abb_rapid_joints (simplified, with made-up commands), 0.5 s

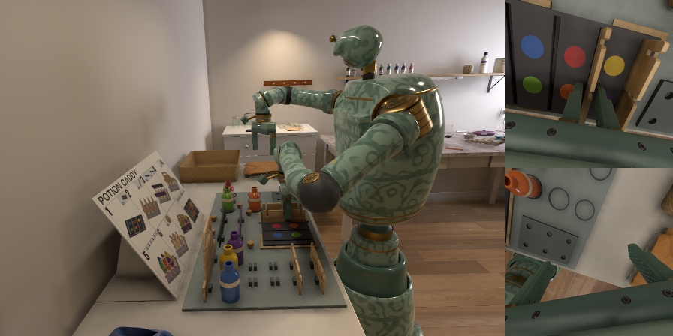R joints 107 53 -95 122 130 -108 69, 413 -214 205, 1 0 -100, 57 -82 0, 110. L joints 68 31 -84 122 102 -117 127, 351 89 52, 0 0 -100, -1 -100 0, 19. Torso joints 306. Base. Camera 470 970 496, -1 -95 -30, -100 1 -3
T_ROB_R: MoveAbsJ [107.0,52.8,-94.6,122.2,129.8,-108.1,68.8], v10, fine, tool0;
T_ROB_R: g_MoveTo 110.0;
T_ROB_L: MoveAbsJ [68.1,30.8,-83.6,122.3,102.5,-117.2,127.3], v10, fine, tool0;
T_ROB_L: g_MoveTo 19.1;
Set_torso [306.4];
Set_base [0.0,0.0,0.0];

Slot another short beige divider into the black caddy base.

T_ROB_L: MoveAbsJ [69.6,30.9,-83.7,123.1,104.2,-117.6,128.3], v20, fine, tool0;
T_ROB_L: g_MoveTo 28.4;
Set_base [0.2,-0.1,0.0];
